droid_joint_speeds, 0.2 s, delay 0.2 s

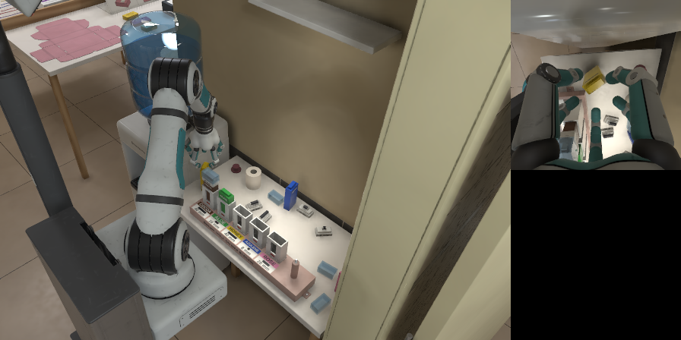R joints -43 41 96 7 35 92, 494 423 154, 6 14 -99, 58 -81 -8, 64, tips 0 -44 146, 36 -12 146, 22 31 146, -22 30 146, -36 -12 146. Torso joints 785. Base. Camera -191 -551 1185, 51 53 -68, 74 -68 3

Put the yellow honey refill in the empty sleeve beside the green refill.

[0.00, 0.00, -0.01, 0.00, 0.00, 0.00, 0.59, 0.000, 0.000, 0.000, 0.018, -0.002, 0.003, 0.013, 0.014, 0.003, -0.013, 0.015, 0.003, -0.014, -0.002, 0.004, 0.000, 0.000, 0.000, 0.00]
